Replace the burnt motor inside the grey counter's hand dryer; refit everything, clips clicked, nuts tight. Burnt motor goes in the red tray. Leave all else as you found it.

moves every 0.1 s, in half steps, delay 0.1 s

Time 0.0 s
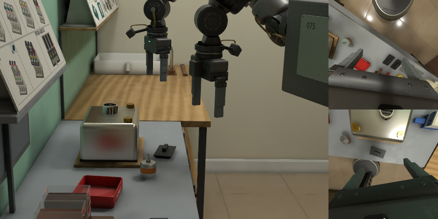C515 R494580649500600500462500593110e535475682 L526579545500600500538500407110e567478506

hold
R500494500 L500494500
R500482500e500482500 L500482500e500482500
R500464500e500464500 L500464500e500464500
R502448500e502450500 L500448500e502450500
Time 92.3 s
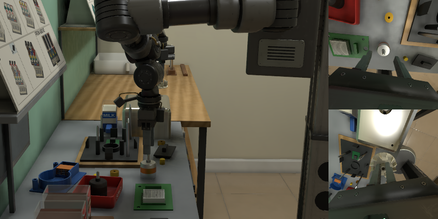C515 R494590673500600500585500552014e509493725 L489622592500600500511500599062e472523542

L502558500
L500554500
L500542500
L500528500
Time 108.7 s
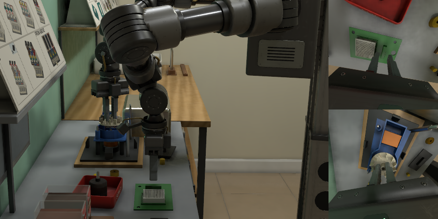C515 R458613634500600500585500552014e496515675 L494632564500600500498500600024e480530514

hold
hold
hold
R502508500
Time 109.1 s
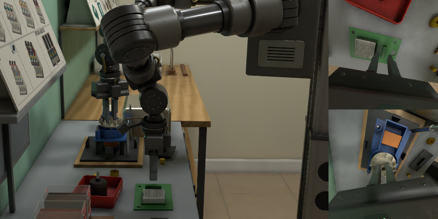C515 R457614634500600500585500552014e496515675 L494632564500600500498500600024e480530514

R502518500
R502526500
R500526500
R498524500
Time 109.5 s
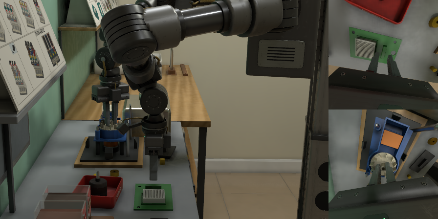C515 R458618635500600500585500552014e496518674 L493632564500600500498500600024e480530514

R500524500
R502522500
R500516500
R500508500
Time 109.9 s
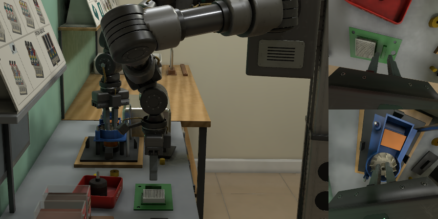C515 R458622635500600500585500552014e496521673 L494632564500600500498500600024e480530514

R500504500
hold
hold
L500516502
L500532502
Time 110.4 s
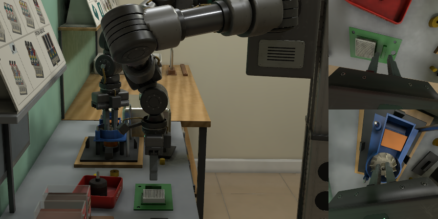C515 R458622635500600500585500552014e496522673 L494632564500600500498500600024e480530514

L500540502
L500538500
L500528500
R502502500500500500512 L500518500500500500476
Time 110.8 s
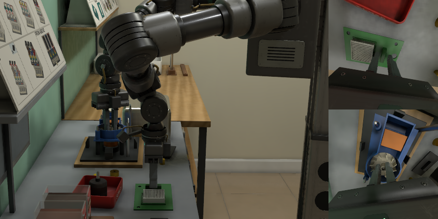C515 R458622635500600500585500552014e496521673 L494639565500600500498500600024e481536515

L500510500
hold
hold
R500496500 L500498500
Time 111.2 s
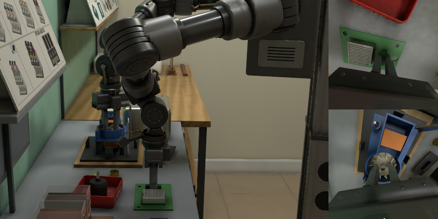C515 R458622635500600500585500552026e496522673 L494641565500600500498500600011e481537515

R500478500 L500484500
R500456502500506500500 L498466502
R510434508500530500500 L494442514
R524428517500560500500 L489428530
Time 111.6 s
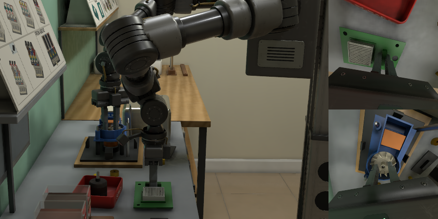C515 R458617635500600500587500550026e496517675 L493637565500600500498500600011e480533515

R535438527500586500500 L481422547
R543458535500600498503 L476426559e470438555
R543474535500606498500e502490560 L472432565
R543482533500608498500e504488554 L470436569
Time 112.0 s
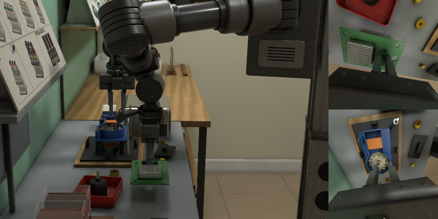C515 R465606640500600500600500495029e496513688 L490623574500600500498500600011e475522524

R543486529500608500500e505480548 L468438571
R541486529500606500500e507484546 L470440569
R541488529500608498500e507482540 L468440573
R541494531500608498500e507498538 L470446573
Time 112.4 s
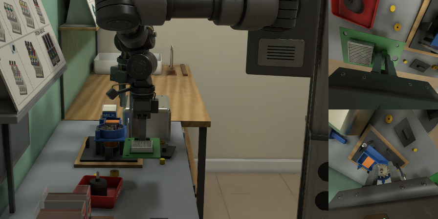C515 R473604645499600500572500430029e497510697 L484611588500600500498500600011e472513537

R537490529500608500500e507484534 L466444577
R539494527500606500500e509488538 L468450577
R539492529500606498500e509494534 L466458579
R541492527500606498500e509490532 L464462581
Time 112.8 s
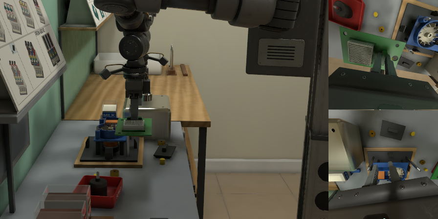C515 R480602651499600500508500400029e499508705 L477601602501600500498500600011e471505550

R539490529500606498500e509490532 L463472587
R541494531500608500500e511498534 L463480589
R541490531500606500500e513484534 L461486589
R547492533500608498500e515478536 L459488589
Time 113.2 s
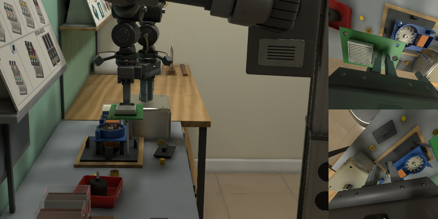C515 R488601657499600500441500420029e501506711 L470596619501600500498500600011e472503565

R551488535500606498500 L461492589
R553490538500602498500 L461496589
R549490537500586500500 L461506589
R541492531500564500500 L463516587
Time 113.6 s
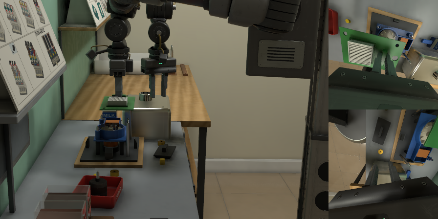C515 R498599664500600500403500476029e504504720 L463594637501600500498500600011e476504584

R526496517500534500500 L472542565
L481564541
L489570518
L496560504
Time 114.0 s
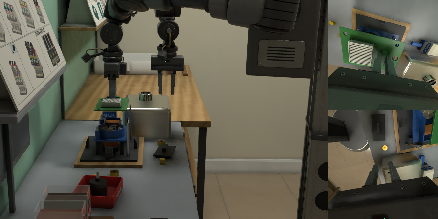C515 R502598667499600500400499498029e505504722 L458603649501600500498500600011e481513597

L500540498
L500522498500500502500
hold
hold
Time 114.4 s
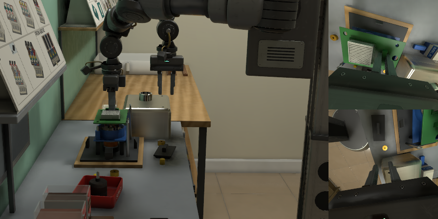C515 R502598667500600500400500497029e505504722 L457610649500600500498500600011e481517597

hold
hold
L500508500
L502518500
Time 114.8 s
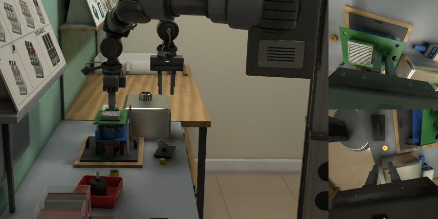C515 R502598667500600500400500497029e505504722 L457611649500600500498500600011e481517597

L502524500
L500522500
L500518500
L500514500
